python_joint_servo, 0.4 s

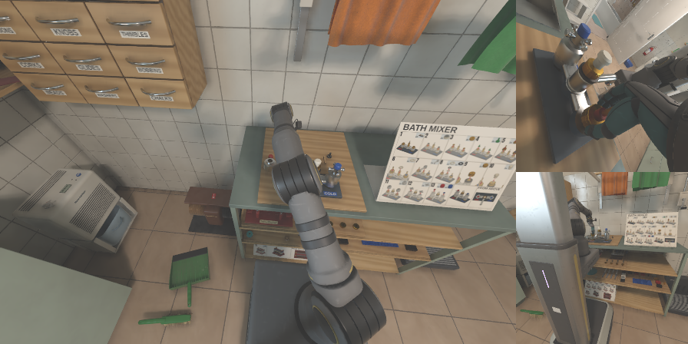R joints -34 53 -35 60 10 107 148, 484 70 858, 0 1 -100, -83 -55 0, 40, tips 13 11 105, 17 65 105, 3 64 105. Torso joints 438. Base. Camera 17 166 1405, 63 6 -77, 9 -100 0
arm.servo_j([-0.587, 0.920, -0.618, 1.039, 0.171, 1.871, 2.591])
arm.gripper.move(0.040)
arm.move_thumb(0.013, 0.011, 0.105)
arm.move_index(0.017, 0.065, 0.105)
arm.move_middle(0.003, 0.064, 0.105)
torso.move(0.438)
base.move(0.000, 0.000, 0.000)

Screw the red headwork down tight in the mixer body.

arm.servo_j([-0.841, 0.592, -0.599, 1.522, -0.293, 1.337, 1.995])
arm.gripper.move(0.048)
arm.move_thumb(0.012, 0.009, 0.105)
arm.move_index(0.017, 0.069, 0.105)
arm.move_middle(0.004, 0.069, 0.105)
